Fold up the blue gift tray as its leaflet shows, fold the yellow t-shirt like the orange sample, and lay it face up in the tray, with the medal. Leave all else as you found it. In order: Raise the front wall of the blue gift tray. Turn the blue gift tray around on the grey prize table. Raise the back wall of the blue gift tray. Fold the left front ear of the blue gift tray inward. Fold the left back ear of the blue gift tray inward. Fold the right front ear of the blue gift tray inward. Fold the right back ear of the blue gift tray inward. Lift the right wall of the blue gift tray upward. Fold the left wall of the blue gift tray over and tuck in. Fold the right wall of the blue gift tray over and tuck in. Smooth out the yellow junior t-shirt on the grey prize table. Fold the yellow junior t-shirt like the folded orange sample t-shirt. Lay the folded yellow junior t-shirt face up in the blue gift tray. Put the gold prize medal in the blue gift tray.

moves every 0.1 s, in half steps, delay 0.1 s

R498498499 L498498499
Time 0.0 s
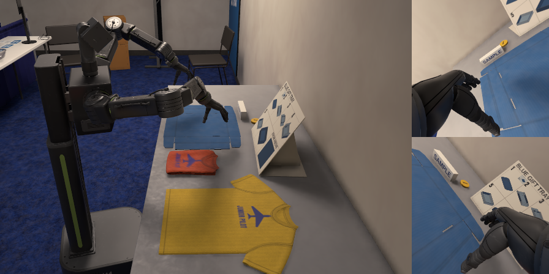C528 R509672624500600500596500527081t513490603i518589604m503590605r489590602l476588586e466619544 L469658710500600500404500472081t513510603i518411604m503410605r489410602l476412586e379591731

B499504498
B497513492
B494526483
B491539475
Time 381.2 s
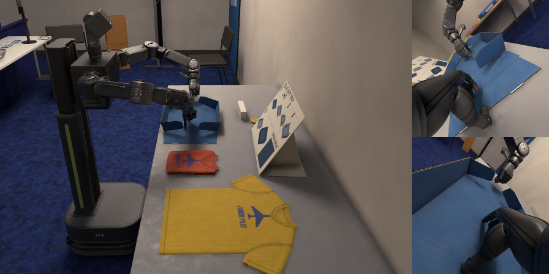C528 R476699670501600501516499599062t513488602i513587604m505537563r492534556l482533550e434628591 L479697748500599488500512599020t513483591i514438591m505463562r492466556l482467550e415636799

L501524498
L500522497
L501516498
L501508498
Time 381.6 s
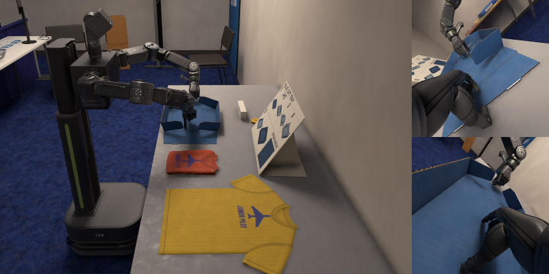C528 R476699670501600501516499599062t513488602i513587604m505537563r492534556l482533550e434628591 L479700748500599488500512599020t513483591i514438591m505463562r492466556l482467550e415638798

hold
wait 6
L501502498
hold
L501504498
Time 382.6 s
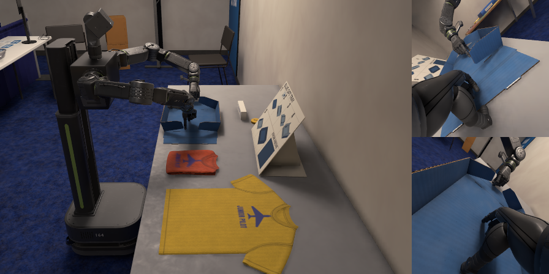C528 R476699670501600501516499599062t513488602i513587604m505537563r492534556l482533550e434628591 L479701748500599488500512599020t513483591i514438591m505463562r492466556l482467550e416638798

hold
L500504500
L498504499
L498504499
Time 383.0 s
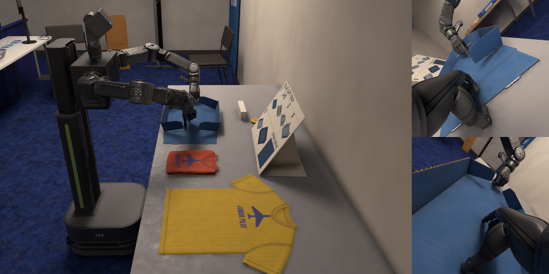C528 R476699670501600501516499599062t513488602i513587604m505537563r492534556l482533550e434628591 L479702748500599488500512599020t513483591i514438591m505463562r492466556l482467550e416638798

L501504498
L501504498
L501506498
L500500500
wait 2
L501500498
Lt501500500
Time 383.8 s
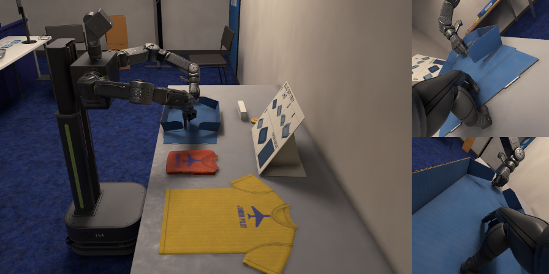C528 R476699670501600501516499599062t513488602i513587604m505537563r492534556l482533550e434628591 L479702748500599488500512599020t514483590i514438591m505463562r492466556l482467550e416639798

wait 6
L500500497
L499500494
L501500493
L501500493
L501500493t499500500
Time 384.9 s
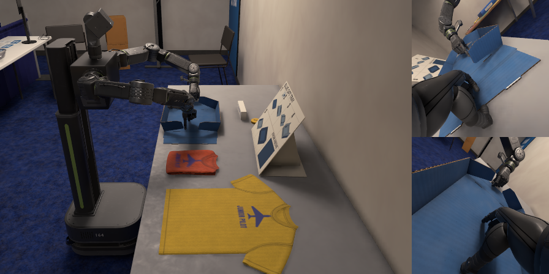C528 R476699670501600501516499599062t513488602i513587604m505537563r492534556l482533550e434628591 L479702747500599488500512599020t514483590i514438591m505463562r492466556l482467550e416639798

L501500493
L501500493
L499500494
L501500493
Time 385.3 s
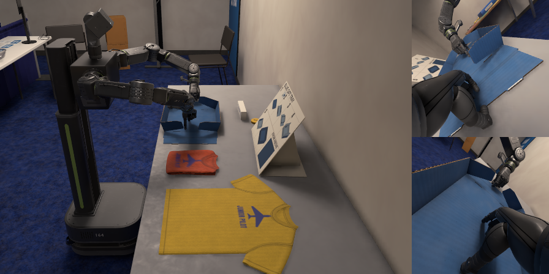C528 R476699670501600501516499599062t513488602i513587604m505537563r492534556l482533550e434628591 L479702746500599488500512599020t514483591i514438591m505463562r492466556l482467550e416639798

L499502492
L500502490t500499500
L500502490
Ri502488502 L500502487
L500502487
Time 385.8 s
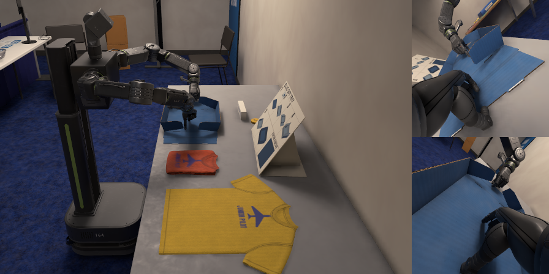C528 R476699670501600501516499599062t513488602i513587604m505537563r492534556l482533550e434628590 L479702746500599488499512599022t513485591i514438591m505463562r492466556l482467550e416639797

L501500498500500500500t500496499
L500502500
Rt503506501
Lt500495498
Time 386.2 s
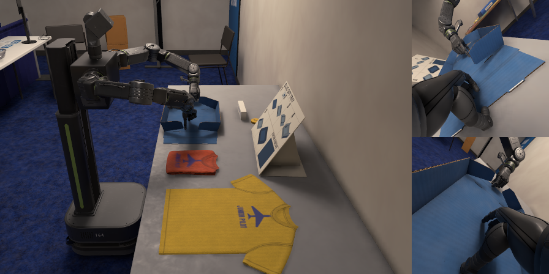C528 R476699670501600501516499599062t513488602i513587604m505537563r492534556l482533550e434628590 L479701746500599488499512599022t514485591i514438591m505463562r492466556l482467550e416639798

Rt503506501i501488503
hold
Lt501495498
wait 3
Lt500495499
hold
hold
L501498493t501494499
hold
hold
L501498493
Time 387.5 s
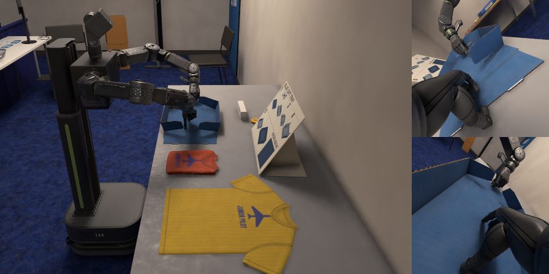C528 R476699670501600501516499599062t513487602i513587604m505537563r492534556l482533550e434628590 L479701746500599488499512599021t514484591i514438591m505463562r492466556l482467550e416639798

Rt503507502
Lt500493498
hold
hold
Rt503507501
Lt500492497
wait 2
Rt503507502i501488503 L499496492
hold
L499494492
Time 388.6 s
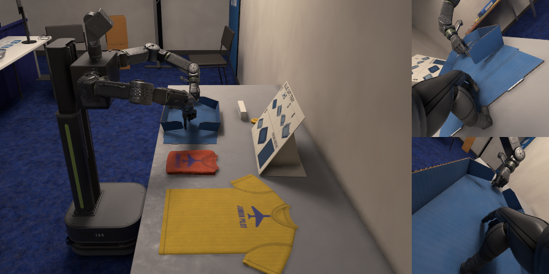C528 R476699670501600501516499599062t513488602i513587604m505537563r492534556l482533550e434628590 L479701746500599488499512599021t514484590i514438591m505463562r492466556l482467550e416639798

L500494490t501491497
Ri501489502 L500494490
hold
Rt503507501
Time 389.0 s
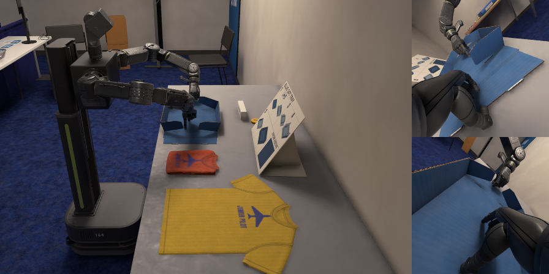C528 R476699670501600502516498599062t513487602i513586605m505537563r492534556l482533550e434628590 L479701746500599488499512599021t514484590i514438591m505463562r492466556l482467550e416638798

hold
hold
Rt503507502
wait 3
L500496490t501491498
Rt503507501 L500492490
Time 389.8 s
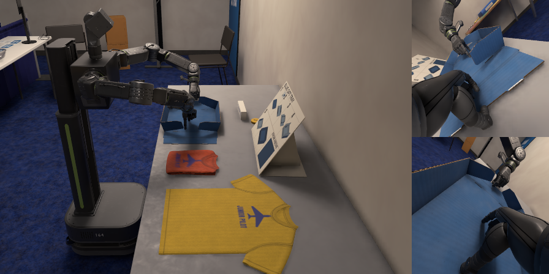C528 R476699670501600502516498599062t513487602i513586604m505537563r492534556l482533550e434628590 L479700746500599488499512599021t514484591i514438591m505463562r492466556l482467550e416638798

L500488490
L499488492
Rt503506501 Lt500490497
hold
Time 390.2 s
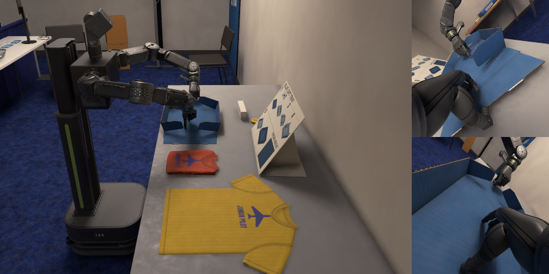C528 R476699670501600501516499599062t513488602i513587604m505537563r492534556l482533550e434628590 L479699746500599488499512599021t514485591i514438591m505463562r492466556l482467550e416638798

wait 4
Lt501490497
Rt503507502
L499496492
L500494490
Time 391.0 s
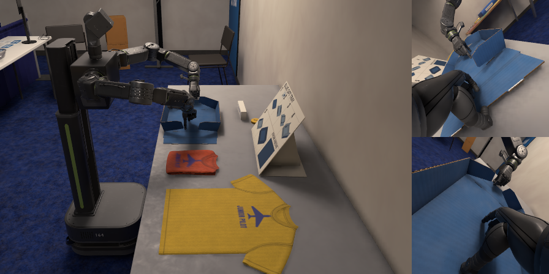C528 R476699670501600501516499599062t513488602i513587604m505537563r492534556l482533550e434628590 L479699746500599488499512599021t514484591i514438591m505463562r492466556l482467550e416638798

L500490490
L500490490
L500490490
L499490492
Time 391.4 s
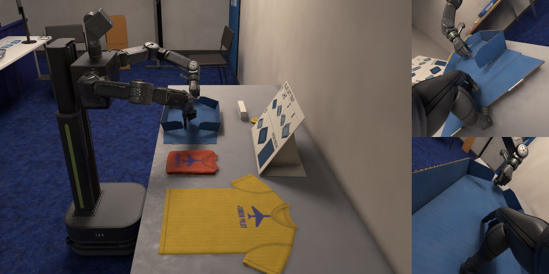C528 R476699670501600501516498599062t513488602i513587604m505537563r492534556l482533550e434628590 L479697746500599488499512599021t514484591i514438591m505463562r492466556l482467550e416637798

Lt502490497
Rt503507501
hold
Rt503506501
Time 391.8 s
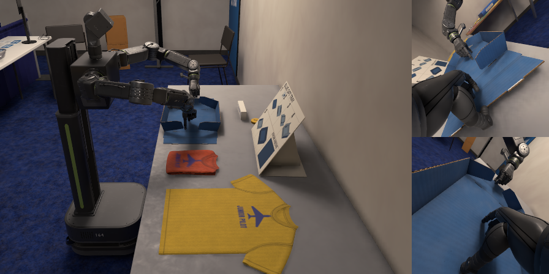C528 R476699670501600501516499599061t513488602i513587604m505537563r492534556l482533550e434628590 L479696745500599488499512599021t514484591i514438591m505463562r492466556l482467550e415637798

hold
Lt502490498
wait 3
L499498492
L500494490
L500492490
L500492490
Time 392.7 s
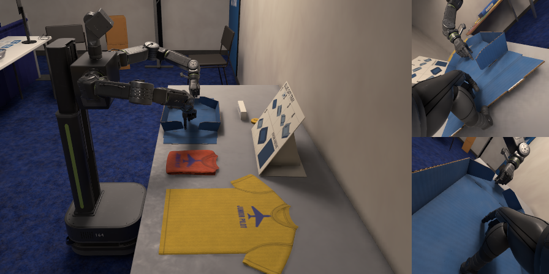C528 R476699670501600501516499599062t513488602i513587604m505537563r492534556l482533550e434628590 L480695745500599488499512599021t514484591i514438591m505463562r492466556l482467550e415636798

L499492492
L499492492
L499492492
L499492492
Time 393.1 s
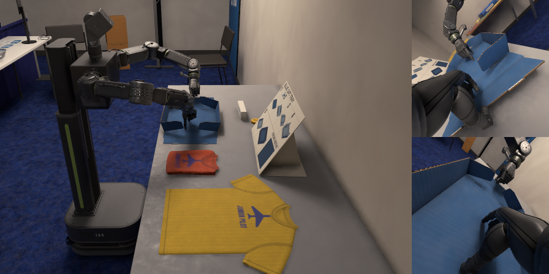C528 R476699670501600501516499599062t513488602i513587604m505537563r492534556l482533550e434628590 L480694745500599488499512599021t514484591i514438591m505463562r492466556l482467550e415636798

Ri502488503
hold
hold
hold
Rt503507501
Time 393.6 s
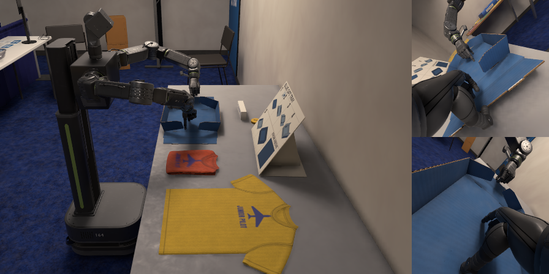C528 R476699670501600501516499599061t513488602i513587604m505537563r492534556l482533550e434628590 L480693745500599488499512599021t514484591i514438591m505463562r492466556l482467550e415636798

hold
hold
hold
Rt503507502i501488503
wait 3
Ri501489502
hold
hold
Rt503508502
hold
hold
Rt503507501
hold
hold
Rt503507502 Lt501491497
hold
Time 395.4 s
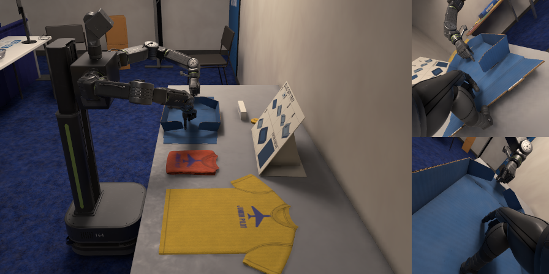C528 R476699670501600501516499599061t513488602i513587604m505537563r492534556l482533550e434628590 L480693745500599488499512599021t514484591i514438591m505463562r492466556l482467550e415636798

hold
Rt503505501
Rt503505500
Lt502491498
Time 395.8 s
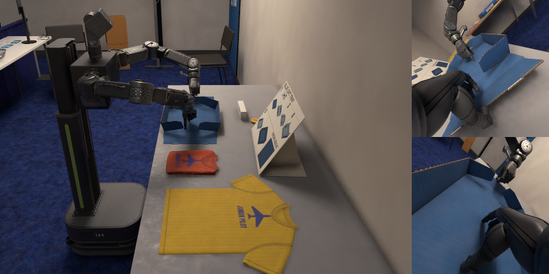C528 R476699670501600501516499599061t513488603i513587604m505537563r492534556l482533550e434628590 L479693745500599488499512599020t514484590i514438591m505463562r492466556l482467550e415636798

Rt505505501 L499500492
L499496492
L499492489
Rt503506501 L499488489
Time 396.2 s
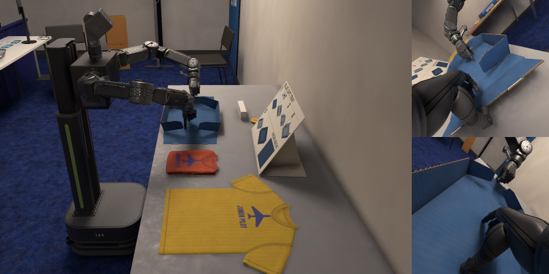C528 R476699670501600502516498599061t513488602i513586604m505537563r492534556l482533550e434628590 L480693745500599488499512599020t514484590i514438591m505463562r492466556l482467550e415635798

L499488489
L499488489
L500488490
Lt501491498
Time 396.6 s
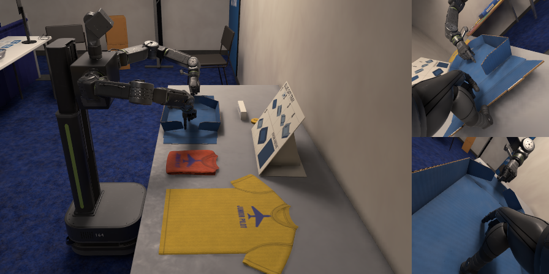C528 R476699670501600501516499599061t513488602i513587604m505537563r492534556l482533550e434628590 L479690743500599488499512599016t515479590i514438591m505463562r492466556l482467550e415635798

Lt499499500
Lt498506502
Rt503506502 Lt498507502
Lt499505501
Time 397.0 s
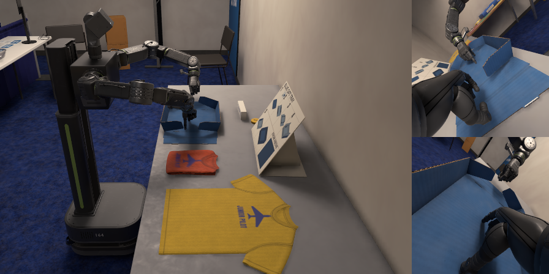C528 R476699670501600501516499599061t513488602i513587604m505537563r492534556l482533550e434628591 L480690743500599488500512599016t514479590i514438591m505463562r492466556l482467550e416635798

hold
Rt503504500
hold
hold
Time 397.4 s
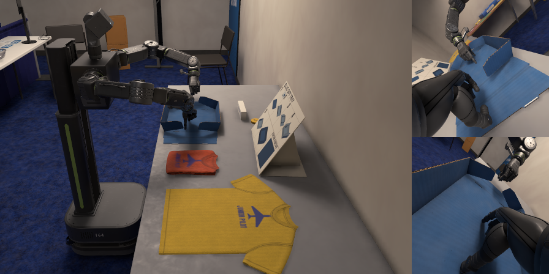C528 R476699670501600501516499599061t513489602i513587604m505537563r492534556l482533550e434628591 L479690743500599488499512599020t514483591i514438591m505463562r492466556l482467550e415635798

Rt505505501
Rt504505502
Rt503506502
hold
hold
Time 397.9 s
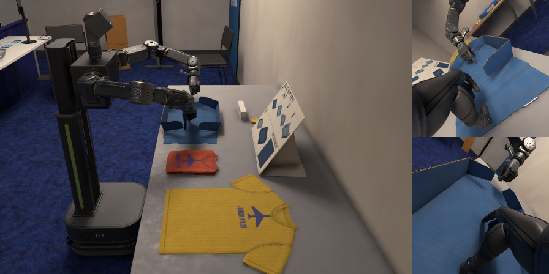C528 R476699670501600501516499599061t514488602i513587604m505537563r492534556l482533550e434628591 L479690743500599488499512599020t514483591i514438591m505463562r492466556l482467550e415635798

Rt503505501
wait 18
Ri500488503
hold
hold
hold
hold
hold
hold
hold
hold
hold
hold
hold
hold
hold
Ri501489503
hold
Ri501489502
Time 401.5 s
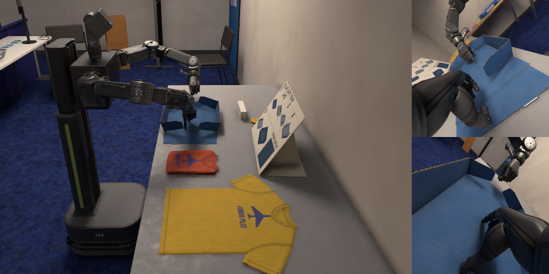C528 R476699670501600501516499599060t513489602i513587605m505537563r492534556l482533550e434628591 L479690743500599488499512599020t514483591i514438591m505463562r492466556l482467550e415635798

hold
Ri501490502
hold
hold
Ri501488503
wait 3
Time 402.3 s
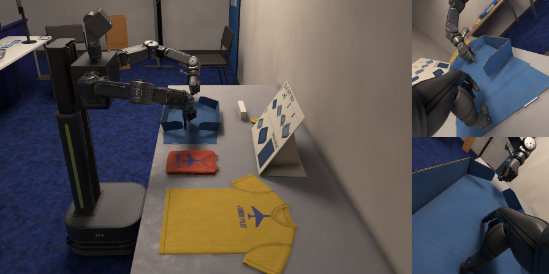C528 R476699670501600501516499599061t514489602i513587605m505537563r492534556l482533550e434628591 L479690743500599488499512599020t514483591i514438591m505463562r492466556l482467550e415635798

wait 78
R498520496
R498516496
R498514496
R495512496
hold
R495510496t502504500
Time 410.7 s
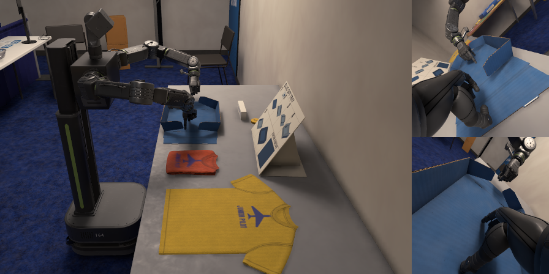C528 R476699670500600501516499599060t514489602i513587605m505537563r492534556l482533550e434628590 L480690743500599488499512599020t514483591i514438591m505463562r492466556l482467550e415635798

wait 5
Ri500489502
B498500500
B487500500
L497498497 B472500500
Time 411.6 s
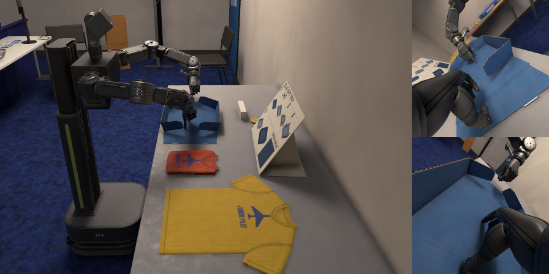C528 R476699670500600501516499599059t514490602i512586604m505537563r492534556l482533550e432627590 L479690743500599488499512599020t514483591i514438591m505463562r492466556l482467550e413634798

Rt504503501 B462500500
Ri504490503 B462500500
B472500500
Rt500499501i504493502
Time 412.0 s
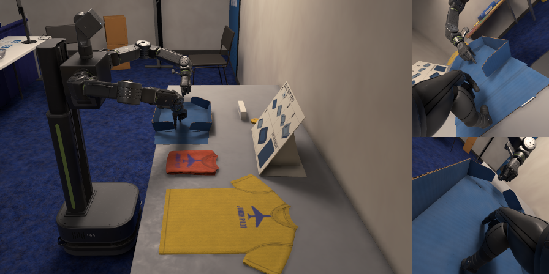C528 R459699669501600501516499599054t516493603i511582606m505537563r492534556l482533550e417628590 L463689743501599488499512599020t514483591i514438591m505463562r492466556l482467550e398634798

Rt497497501
Rt497497500i503495501
Rt497498499i500497500
hold
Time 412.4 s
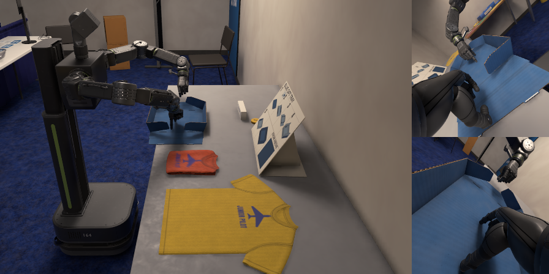C528 R459698670500600502516498599056t514490603i517580606m505537563r492534556l482533550e416628589 L463690743500599488499512599020t514483591i514438591m505463562r492466556l482467550e399635798

Rt498499499i498498500
hold
Rt499500500
Rt500502501i498497500
Rt500503501
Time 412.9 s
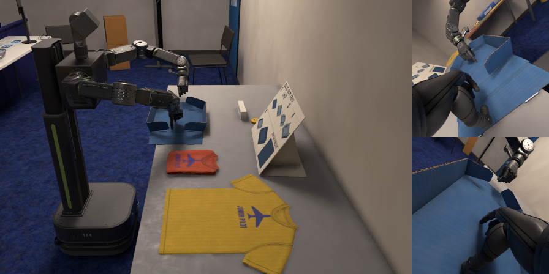C528 R459699669500600503516497599057t512489602i516581606m505537563r492534556l482533550e416628589 L463690743500599488499512599020t514483591i514438591m505463562r492466556l482467550e399635798

Rt500504501
Ri497496501
R500500500500500500500t501503501
Rt501503501i497495501
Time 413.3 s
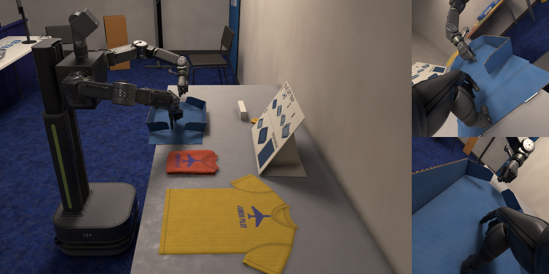C528 R458699669500600502516498599055t512492603i516581606m505537563r492534556l482533550e416628589 L463690743500599488499512599020t514483591i514438591m505463562r492466556l482467550e398635798

Ri496495500
Rt500503500
Rt500502500i498498500
hold
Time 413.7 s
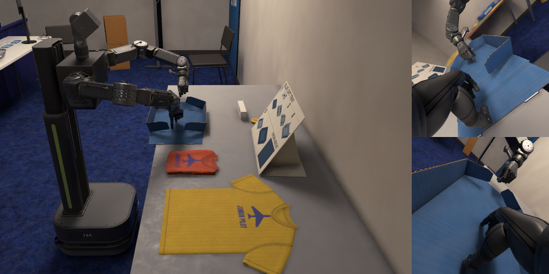C528 R459698670500600503516497599052t513492603i511578606m505537563r492534556l482533550e416628589 L463690743500599488499512599020t514483591i514438591m505463562r492466556l482467550e398634798

Rt501501500
Ri501500500
hold
Ri501501500
Rt501500500i501501500
Ri501501500
Ri501501500
Rt501500500i501501500
Rt502500500
Ri501501500
Rt503500500
Rt504500500i501501500
hold
Ri501501500
hold
hold
Ri500501500
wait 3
Ri499501499
Ri499502499
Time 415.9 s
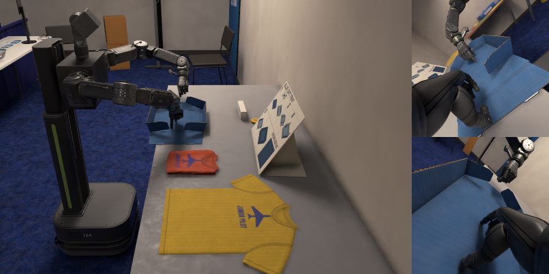C528 R459698670500600502516498599053t516493603i514581606m505537563r492534556l482533550e416628589 L463690743500599488499512599020t514483591i514438591m505463562r492466556l482467550e398634798

hold
Ri500504499
Ri500506499
Ri500506499
hold
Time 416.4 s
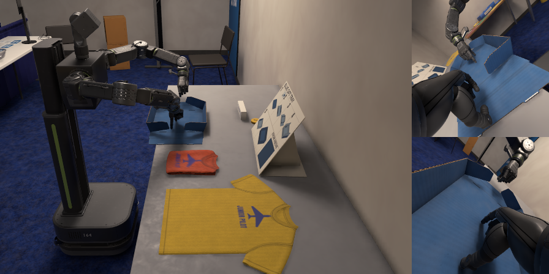C528 R459698670500600502516498599056t516493603i513586605m505537563r492534556l482533550e416628589 L463690743500599488499512599020t514483591i514438591m505463562r492466556l482467550e398634798

hold
Rt501500500
hold
Rt500501500
hold
hold
hold
hold
Rt500501500
Rt499501500
hold
hold
hold
Rt499501500
Rt498501500
hold
hold
hold
Rt498501500
hold
hold
Rt497501500
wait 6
Rt497501500
hold
hold
hold
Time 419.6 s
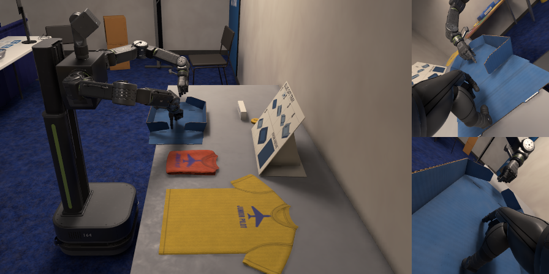C528 R459699670500600502516498599057t513493602i513589604m505537563r492534556l482533550e416628589 L463690743500599488499512599020t514483591i514438591m505463562r492466556l482467550e398634798

hold
hold
hold
hold
hold
hold
hold
hold
hold
hold
hold
hold
hold
hold
hold
hold
hold
hold
hold
hold
hold
Rt499501500
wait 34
R498504499
R498510499
R498514499
R498518499
hold
hold
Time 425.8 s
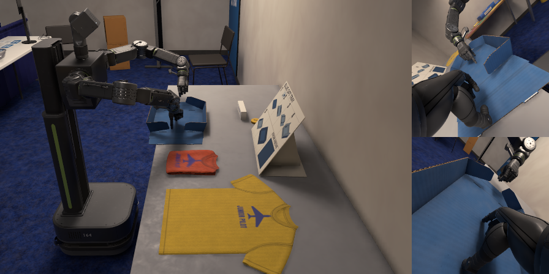C528 R459699670500600501516499599059t513492602i513589604m505537563r492534556l482533550e417628590 L463690743500599488499512599020t514483591i514438591m505463562r492466556l482467550e398634798

hold
R498520496
hold
hold
R498520496
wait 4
Ri500499500
hold
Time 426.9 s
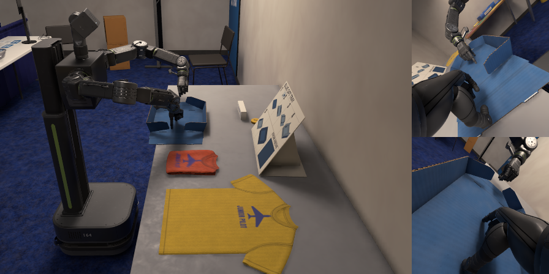C528 R459699670500600500516500599059t514492602i513589604m505537563r492534556l482533550e417628591 L463690743500599488499512599020t514483591i514438591m505463562r492466556l482467550e399635798

hold
Rt499502501
L493500499t499506500i499495500
L481500505496500499500
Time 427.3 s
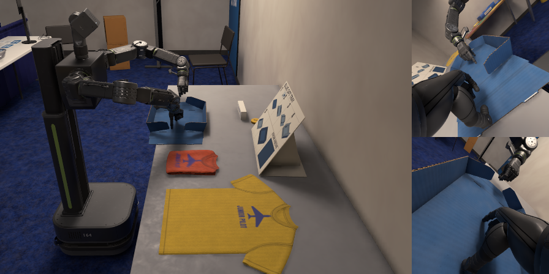C528 R459699670500600500516500599059t514491602i513589603m505537563r492534556l482533550e417628591 L463690743500599488499512599020t514483591i514438591m505463562r492466556l482467550e399635798

L467502509493500499500
R497522495t499502500 L461502509492500501500i500498500
Ri499498500 L460502511492498501500
L460502511492498501500
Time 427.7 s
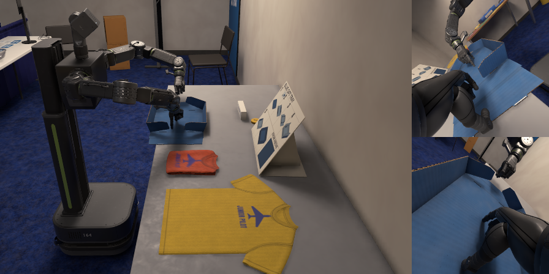C528 R459699670500600500516500599059t514491602i513589603m505537563r492534556l482533550e417628591 L457690744501599484499516599028t513488591i513433591m505463562r492466556l482467550e394636801

L460504511490500502500
Ri500496501 L460504511490500502500
Ri500494502 L461504509490500502500
Ri500493503 L462506508490500500500
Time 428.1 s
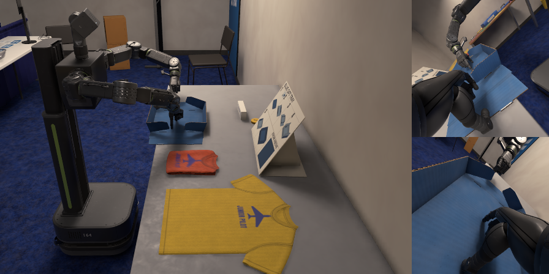C528 R459699670500600500516500599059t513491602i513589603m505537563r492534556l482533550e417628591 L450691747500598479498521598028t513489591i513433591m505463562r492466556l482467550e387637805

Ri500491503 L462512505490500500500
Ri501489503 L462516505490500500500
L463518503490500502500
Ri501489503 L463518501490500502500
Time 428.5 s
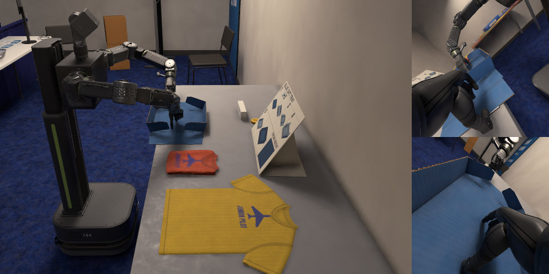C528 R459699670500600500516500599059t513491602i513588604m505537563r492534556l482533550e417628591 L443693748501596473498527596028t513489591i513433591m505463562r492466556l482467550e380639808

Ri501488503 L463520501490500502500
L463520501490500500500
L467522499490500500500
L474526497
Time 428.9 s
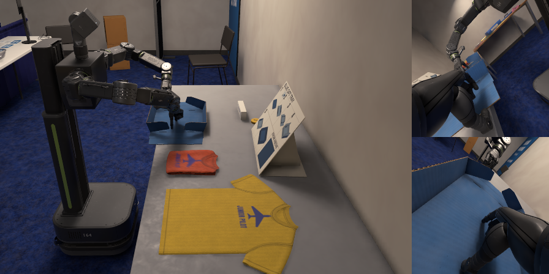C528 R459699670500600501516499599059t513490602i513587604m505537563r492534556l482533550e417628590 L437696748501594467498533594028t513489591i513433591m505463562r492466556l482467550e375640810

L482532493494500501500
L489536491
L495532491497500500500e511506496
Rt500503501 L498520493e507500498
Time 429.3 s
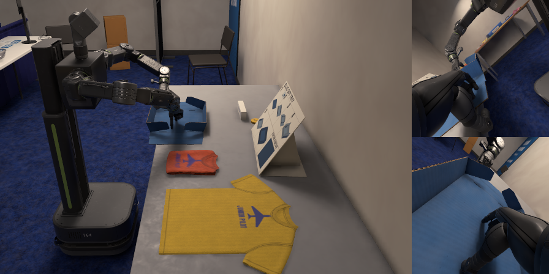C528 R459699670500600501516499599059t513490602i513587605m505537563r492534556l482533550e417628590 L434702747501593463498537593028t513489591i513433591m505463562r492466556l482467550e373642811

hold
L500502497500500500500
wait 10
Li499501501
hold
